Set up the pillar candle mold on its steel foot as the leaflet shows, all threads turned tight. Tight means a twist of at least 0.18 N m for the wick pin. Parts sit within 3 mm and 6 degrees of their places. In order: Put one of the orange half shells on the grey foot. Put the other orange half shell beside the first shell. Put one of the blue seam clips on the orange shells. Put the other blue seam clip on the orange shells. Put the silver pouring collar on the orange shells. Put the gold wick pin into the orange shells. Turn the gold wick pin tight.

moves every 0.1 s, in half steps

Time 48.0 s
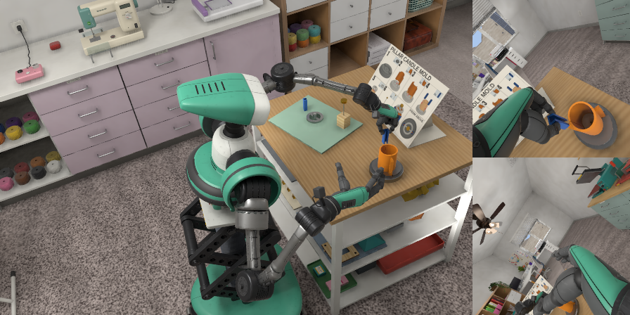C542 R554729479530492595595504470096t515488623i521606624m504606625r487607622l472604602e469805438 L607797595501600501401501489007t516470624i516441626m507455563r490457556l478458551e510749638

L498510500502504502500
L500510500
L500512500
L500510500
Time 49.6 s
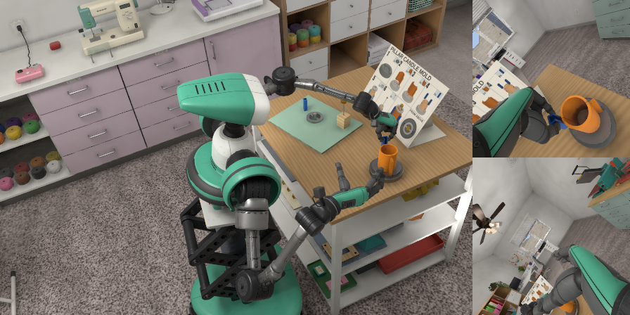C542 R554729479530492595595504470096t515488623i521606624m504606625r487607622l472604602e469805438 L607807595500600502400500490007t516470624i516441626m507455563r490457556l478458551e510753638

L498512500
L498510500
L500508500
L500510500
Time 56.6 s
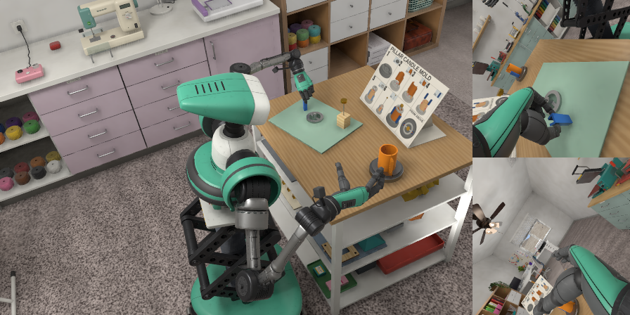C542 R554729479530492595595504470096t515488623i521606624m504606625r487607622l472604602e469804438 L536824701521598504484500599010t515473625i516440626m507457574r490460566l478461559e464763673

Lt500495500i501508500
Lt500496499i501506498
Lt501489497i502512495m500500498r500499498l501499498
Lt501482494i503517492m500500497r500500497
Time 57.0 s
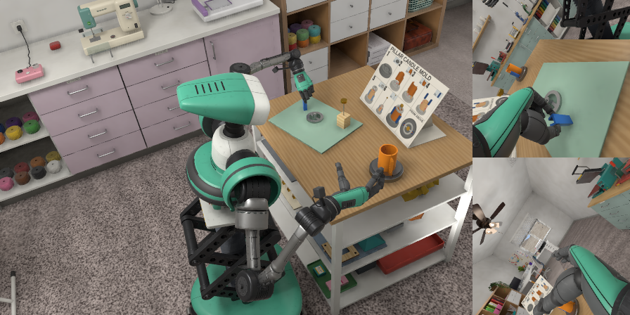C542 R554729479530492595595504470096t515488623i521606624m504606625r487607622l472604602e469804438 L536824701521598504484500599008t515472625i516442626m507457573r490460565l479461558e463763673

Lt502481494i503517493m500500497l501499497
L500492500t501481494i503519493m500500497r500500497
L500482500m500500497r500500497l500500498
L500472500m500500497l500500498
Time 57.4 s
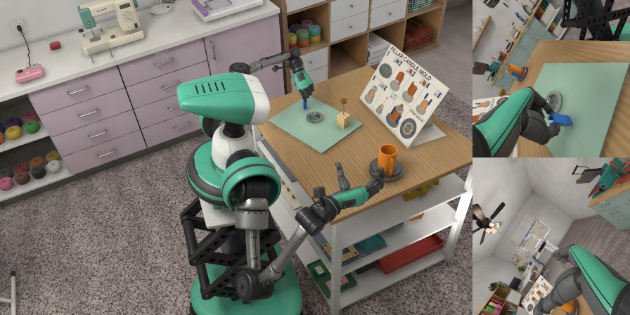C542 R554729479530492595595504470096t515488623i521606624m504606625r487607622l472604602e469804438 L536822701521598504484500599007t515471624i516442626m507456569r490460562l479460556e463763673

L500468498t502482495m500500497r500500497l500500498
L500468498
L498474500m500500497r500499497l500499498
L500484500
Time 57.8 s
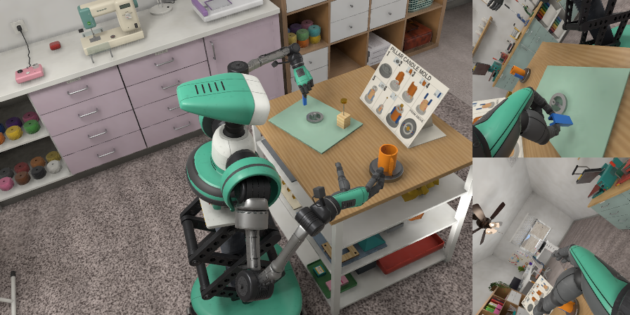C542 R554729479530492595595504470096t515488623i521606624m504606625r487607622l472604602e469804438 L536816701521598504484500599007t515471624i516442626m507456566r490460559l478459553e462761673

L500494500m500500497r500499498l500499498
hold
hold
L505490491500486500500t503482495m500499498r500499499l500499499
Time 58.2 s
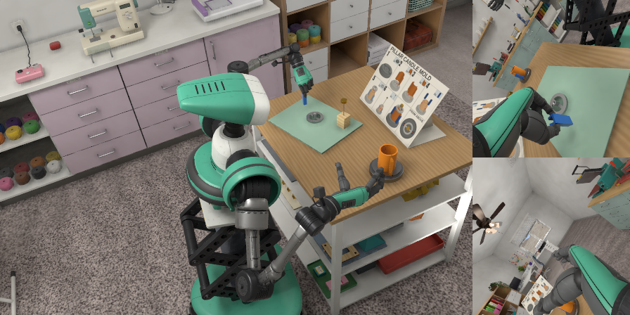C542 R554729479530492595595504470096t515488623i521606624m504606625r487607622l472604602e469804438 L536815701521598504483500598007t515471624i516442626m507456564r490459557l478459552e462761673

L513480478500472500500
L525470452500464500500
L538466428500462500500r500499499
L546464414500464500500e464486503
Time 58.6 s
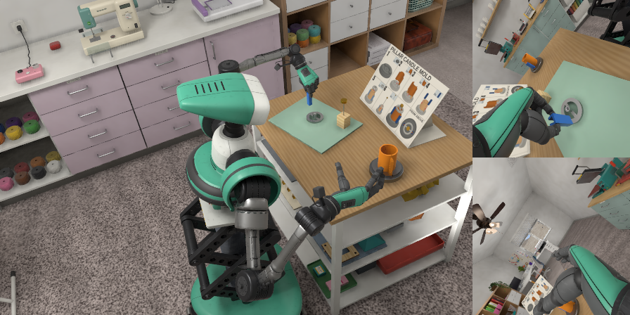C542 R553729479530492595595504470096t515488623i521606624m504606625r487607622l472604602e469804438 L543809689518598509457499590008t515471624i516443626m507455562r490458556l478458551e453759675

L549466410500468500500e480486501
L551468408498472498500
L551470408498474498500
L551472408500476500500
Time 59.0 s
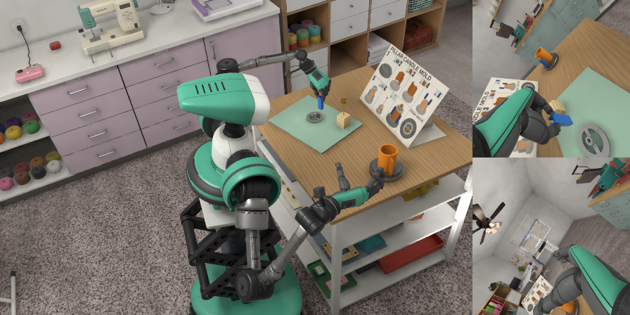C542 R554729479530492595595504470096t515488623i521606624m504606625r487607622l472604602e469805438 L554802669516598512439500579008t516471624i516443626m507455562r490457556l478458551e451757675

L549472408500478500500
L551474410500478498500
L551476410500478498500e544482494
L551476408500478500500e553476488
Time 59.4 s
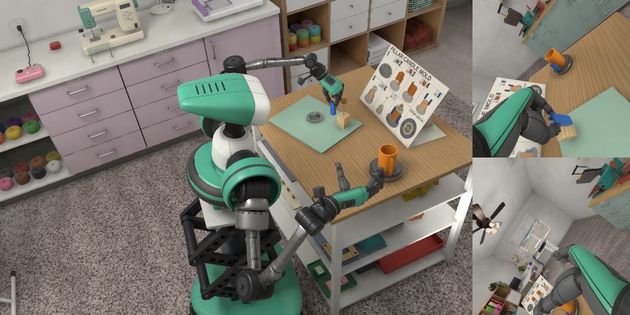C542 R554729479530492595595504470096t515488623i521606624m504606625r487607622l472604602e470805438 L565797649513598515427500568008t516471624i516443626m507455562r490457556l478458551e460754674

L549476408500478500500e555480486
L549476408500478498500e560480481
L549484408500480500500e569476474
L553478407500480498500
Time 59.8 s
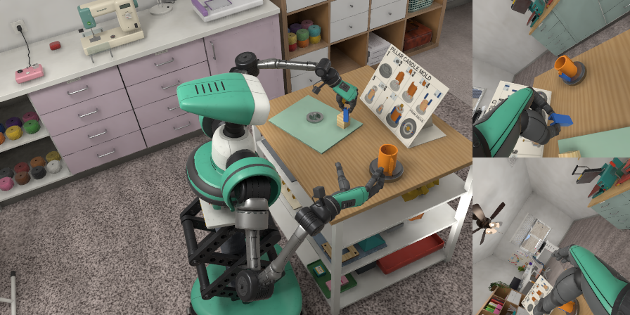C542 R553729479530492595595504470096t515488623i521606624m504606625r487607622l472604602e469804438 L576792629511598517417499556008t516471624i516443626m507455562r490457556l478458551e473749670

L551482408500478498500
L551484408500478500500
L551484408500478500500
L551488408500476498500e574474437
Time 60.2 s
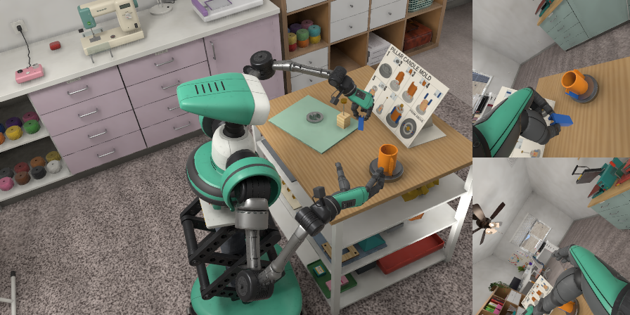C542 R554729479530492595595504470096t515488623i521606624m504606625r487607622l472604602e469804438 L588789609507598518409499542008t516471624i516443626m507455562r490457556l478458551e490745659

L551490408500476498500e572472427
L551492408500474500500e571478417
L553496407500472500500e569488407
L553500407502470498500e562490398
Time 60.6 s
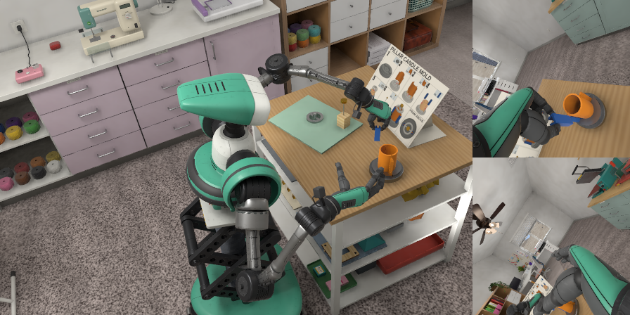C542 R554729479530492595595504470096t515488623i521606624m504606625r487607622l472604602e470805438 L599788588503598519403499522008t516471624i516443626m507455562r490457556l478458551e506740641

L551510410502468498500e556498389
L545520419500464498500e550508386
L537532434500462500500e535518394
L524534460502466500500
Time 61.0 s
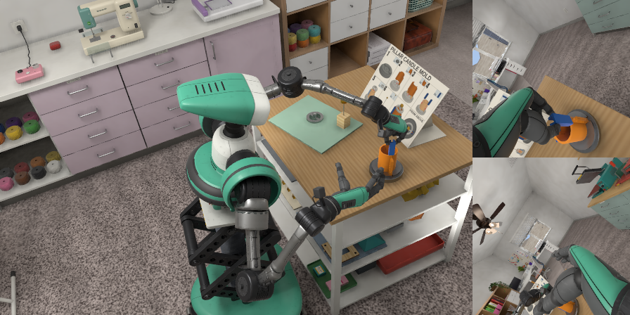C542 R554729479530492595595504470096t515488623i521606624m504606625r487607622l472604602e469804438 L608793572497598519400498496008t516471624i516443626m507455562r490457556l478458551e517741617

L512530482502474498500
L504518497500486498500
L500506502
hold
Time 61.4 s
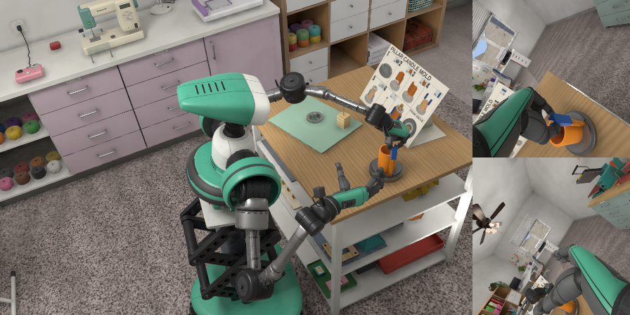C542 R554729479530492595595504470096t515488623i521606624m504606625r487607622l472604602e469805438 L609797571496598519401499487008t516471624i516443626m507455562r490457556l478458551e518744610

hold
hold
L500504502500504502500
L500506502500508502500
L500508502500506502500
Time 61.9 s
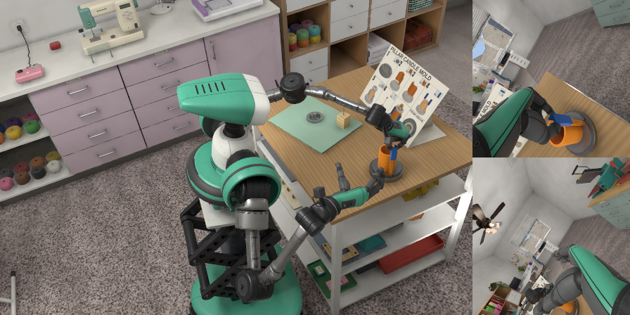C542 R554729479530492595595504470096t515488623i521606624m504606625r487607622l472604602e469805438 L609797571496598519401498490008t516471624i516443626m507455562r490457556l478458551e518744611

L500510502500504502500
L500512500
L500512500
L498510500
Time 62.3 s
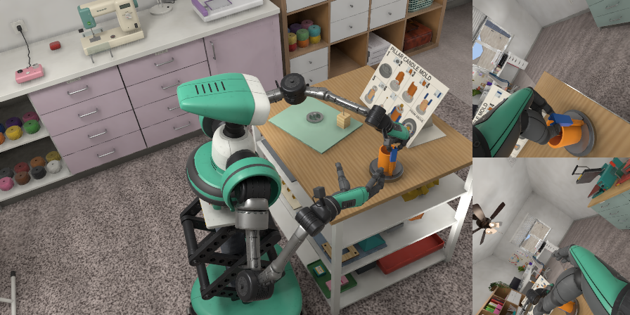C542 R554729479530492595595504470096t515488623i521606624m504606625r487607622l472604602e469805438 L609800571495598519400497492008t516471624i516443626m507455562r490457556l478458551e518746611

L498510500
L500510500
L500510500
L500510500
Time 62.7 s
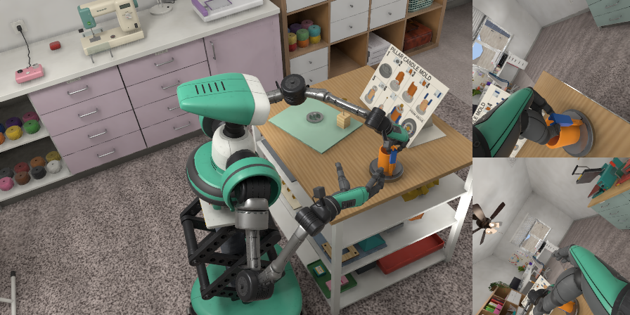C542 R554729479530492595595504470096t515488623i521606624m504606625r487607622l472604602e469805438 L609802571495598519400497492008t516471624i516443626m507455562r490457556l478458551e519747611

L500512502
L500512502
L498510502
L498510500
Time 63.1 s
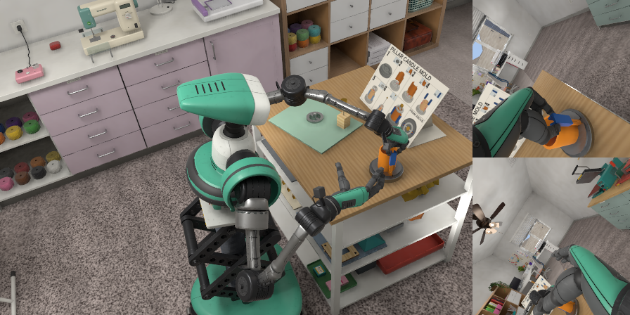C542 R554729479530492595595504470096t515488623i521606624m504606625r487607622l472604602e469805438 L609805571495598519400497492008t516471624i516443626m507455562r490457556l478458551e519748612

L500510500
L500510500
L500510502
L500512502
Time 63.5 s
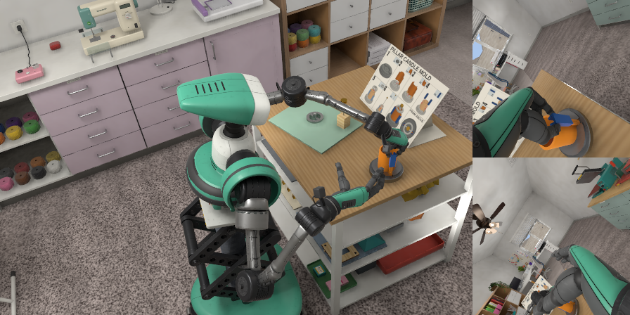C542 R554729479530492595595504470096t515488623i521606624m504606625r487607622l472604602e469805438 L609807571495598519400497492008t516471624i516443626m507455562r490457556l478458551e519749612

L500512500
L498510500
L498510500
L500510500
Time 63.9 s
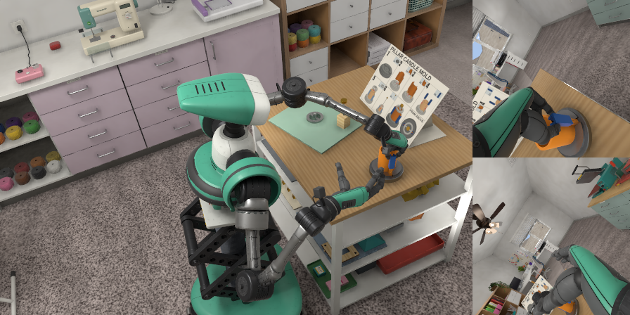C542 R554729479530492595595504470096t515488623i521606624m504606625r487607622l472604602e469805438 L609810572495598520400497492008t516471624i516443626m507455562r490457556l478458551e519750612

L500510500
L500510500
L500510500
L500510500
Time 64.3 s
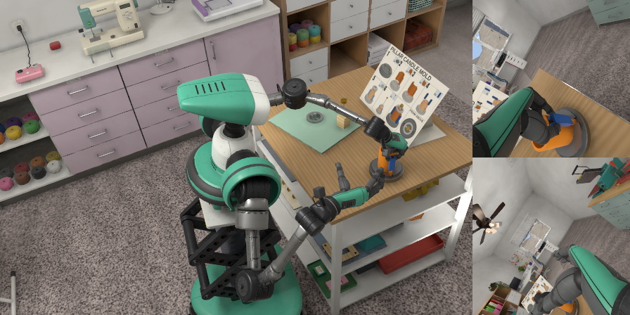C542 R554729479530492595595504470096t515488623i521606624m504606625r487607622l472604602e469805438 L609812572495598519400497492008t516471624i516443626m507455562r490457556l478458551e519752612

L498512502e502498498
L498512500
L500510500
L500510500
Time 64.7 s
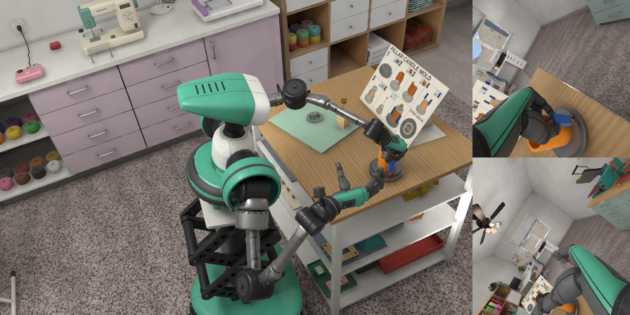C542 R554729479530492595595504470096t515488623i521606624m504606625r487607622l472604602e469805438 L609815572495598519400497492008t516471624i516443626m507455562r490457556l478458551e519752611

L500510500
L500510500
L500510500
L498510500
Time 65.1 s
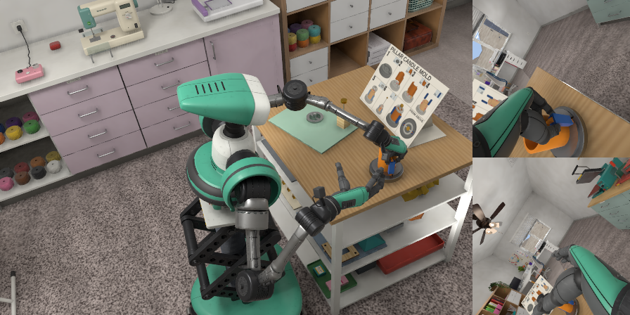C542 R554729479530492595595504470096t515488623i521606624m504606625r487607622l472604602e469805438 L609817572495598519400497492008t516471624i516443626m507455562r490457556l478458551e519753611

L498510500
L500508500
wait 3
L500504500t501487496i502513495
Lt500496499i500504499
Lt500501500i500499500
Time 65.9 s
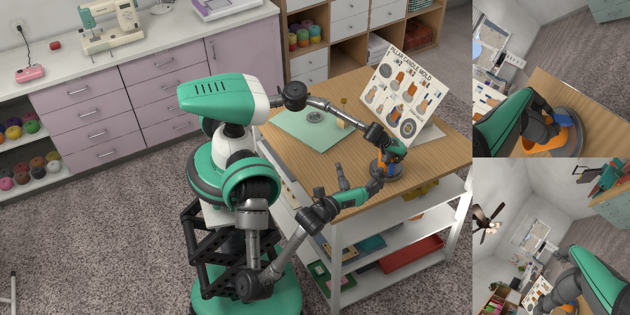C542 R553729479530492595595504470096t515488623i521606624m504606625r487607622l472604602e469805438 L609819572496598519400497492008t515472624i516442626m507455562r490457556l478458551e520754611

L500504500t500501500i500499500
Lt501502500i500498500
L500500500t501502500i500498500
L498484500t500506500i499492499m500500502r500501502l500501501
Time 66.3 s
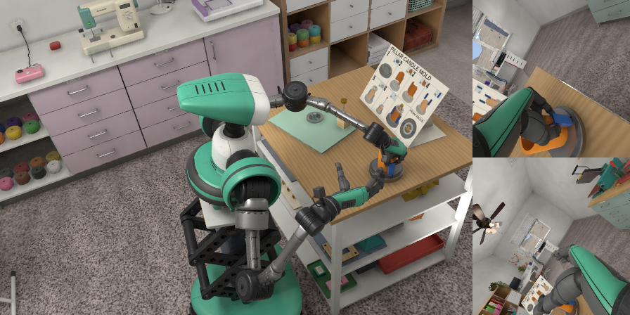C542 R554729479530492595595504470096t515488623i521606624m504606625r487607622l472604602e469805438 L609819572495598520400497492012t516474624i516440626m507455562r490458556l478458551e520754611

L498466500t499510500i499486499m500501505r500501504l500501502
L500454502t499514500i499482499m500501508r500503505l501502505
L500450502500498498500t500516500i500482500m499500505r500501506l501501503
L495448509496486488500t500517500i500482500m499500506l501502505
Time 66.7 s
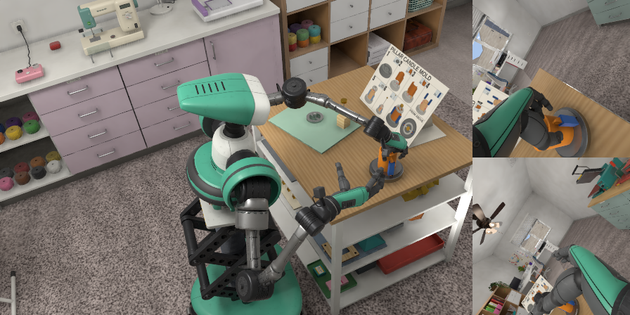C542 R554729479530492595595504470096t515488623i521606624m504606625r487607622l472604602e469805438 L609811572496598519400498491034t515488625i515422625m507456569r490460561l478460555e519750612

L488446518493472479500t500518500i500483500m500500505r500499503l500501504e489458532
L474448540490462473500t500518499i500483500r500500502l500501504
L461452562490456471500t500513498i500485499m500500502r500500502
L453460578488456473500
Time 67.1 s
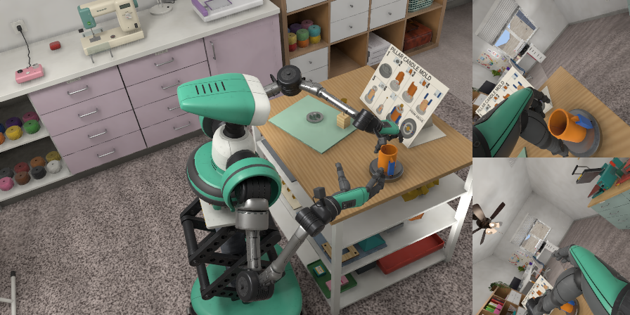C542 R554729479530492595595504470096t515488623i521606624m504606625r487607622l472604602e470805438 L604799580511598514407515465067t515510624i515399625m506456574r490460565l478461559e515741623

L448470586487460478500t500502499e461472579
L447480591487464484500t500499500r500500501e455476577
L447486593490466485500e454488573
L445492593490468487500e452496572
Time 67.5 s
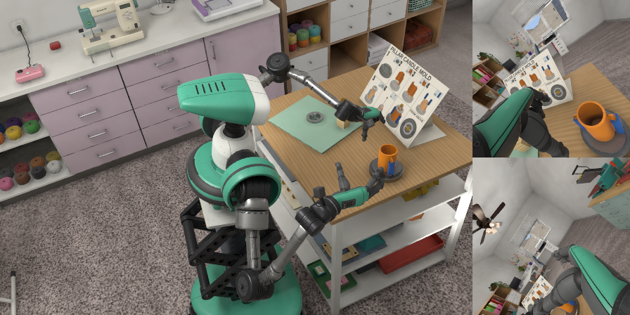C542 R554729479530492595595504470096t515488623i521606624m504606625r487607622l472604602e470804438 L593794599523597509424524439068t515510623i515398625m506456574r490460566l478461560e505737640

L445498593490470489500e447502568
L447498595491470491500e445506565
L447504595491472491500e439508564
L445508595489472494500e439510555
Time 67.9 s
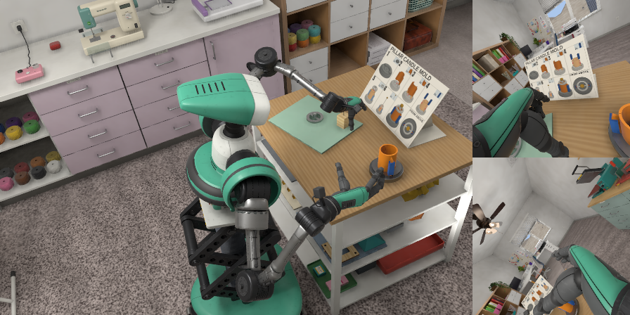C542 R554729479530492595595504470096t515488623i521606624m504606625r487607622l472604602e470805438 L582794619530595507441524423068t515510623i515398625m506456574r490460566l478461560e493738655

L447508593489472494500e435514554
L447512593491472493500e433520550
L447516593491472495500e434522544
L449520590491472495500e435524538
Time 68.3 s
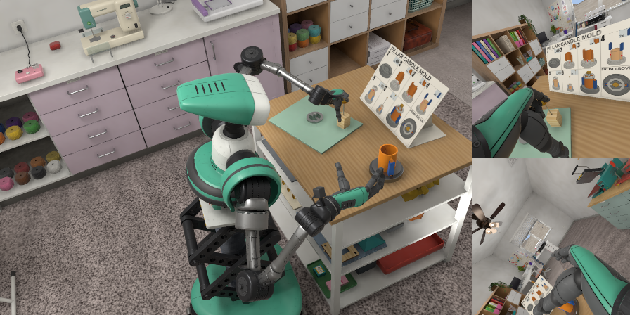C542 R553729479530492595595504470096t515488623i521606624m504606625r487607622l472604602e470805438 L570796639533594506460520410068t515510623i515398625m506456574r490460566l478461560e478742666

L448520588489472496500e432524534
L448528588489472496500e435528528
L450530588489470496500e439528523
L450538584490468497500e448528516
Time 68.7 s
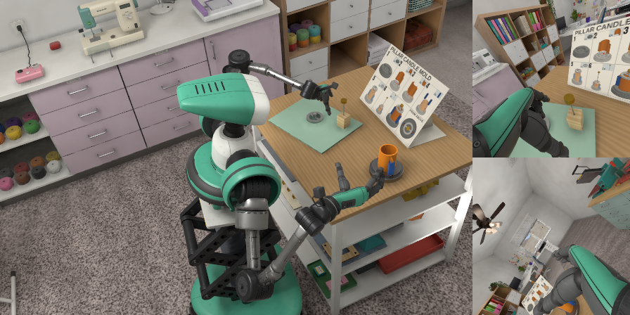C542 R553729479530492595595504470096t515488623i521606624m504606625r487607622l472604602e469805438 L559802659536593506481513403068t515510623i515398625m506456574r490460566l478461560e464748672

L453544582490466497500e453526513
L457552577490464497500e467524507
L460560571490462499500e481520505
L468566555490462499500e502514500
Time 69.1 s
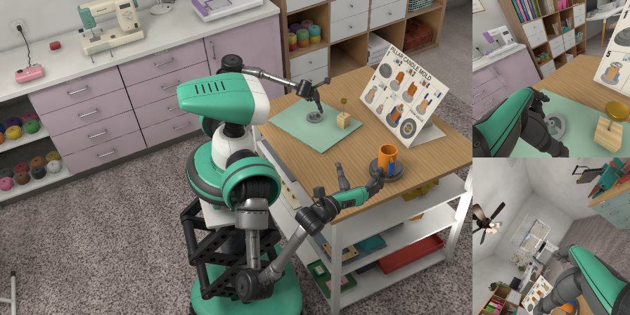C542 R553729479530492595595504470096t515488623i521606624m504606625r487607622l472604602e469804438 L549813676536593508508505400068t515510623i515398625m506456574r490460566l478461560e456753674

L476568540492464499500e518510497
L487556522494470501500
L493542509496478501500
L498522502498490500500
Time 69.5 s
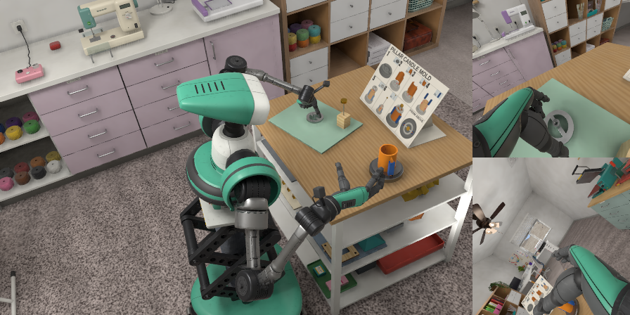C542 R554729479530492595595504470096t515488623i521606624m504606625r487607622l472604602e469804438 L546826681534594510530500405068t515510623i515398625m506456574r490460566l478461560e460755674

hold
hold
hold
hold
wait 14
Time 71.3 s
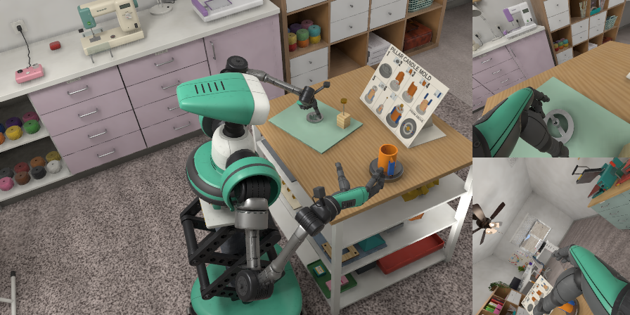C542 R554729479530492595595504470096t515488623i521606624m504606625r487607622l472604602e469804438 L546827682533594511531500405068t515510623i515398625m506456574r490460566l478461560e460755674

L502514502
L502528502498498500500
L500534502
L500530500500500500500e508516499
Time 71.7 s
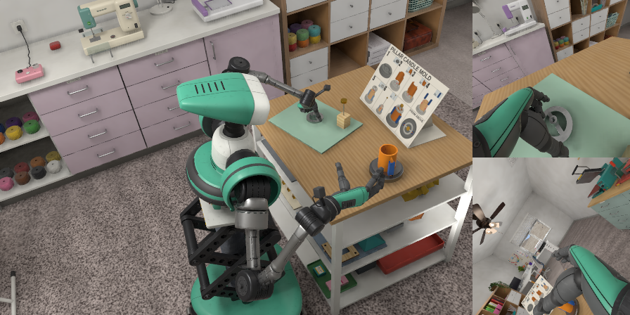C542 R554729479530492595595504470096t515488623i521606624m504606625r487607622l472604602e469804438 L546833682533594510532499405068t515510623i515398625m506456574r490460566l478461560e462756673

L500528500e506516499
L500522500
L500510500
hold
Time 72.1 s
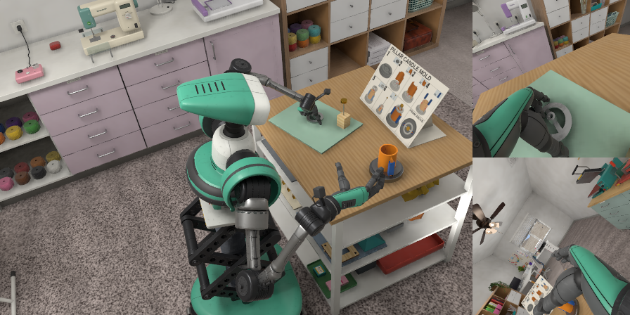C542 R554729479530492595595504470096t515488623i521606624m504606625r487607622l472604602e469804438 L546836682533594510532499405068t515510623i515398625m506456574r490460566l478461560e463758673

L500500500
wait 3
L500502500t500491501i500505501
L500504500
Lt500492501i500504500
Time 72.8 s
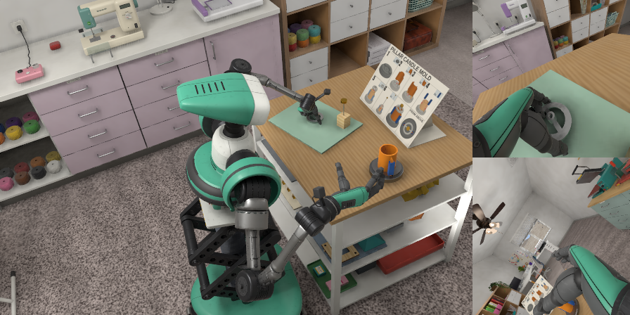C542 R553729479530492595595504470096t515488623i521606624m504606625r487607622l472604602e469804438 L546837682533594510532499405060t515505624i515404626m506456574r490460566l478461560e463759673

Lt500493500i500500499
Lt500493500i500494498
hold
Lt499492500
Lt499492501
Lt499492501
L498502502
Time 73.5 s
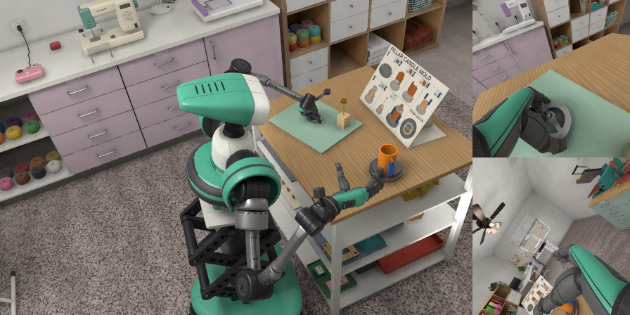C542 R553729479530492595595504470096t515488623i521606624m504606625r487607622l472604602e469804438 L546836681533594510531499405055t516499624i515402626m506456574r490460566l478461560e463759673

L498496502
L498486502t499496500i500499500
L500476502t500491500i500507501m500500498r500500498l500500498
L500468500t501486500i500515503m500500497r500500497l501500497
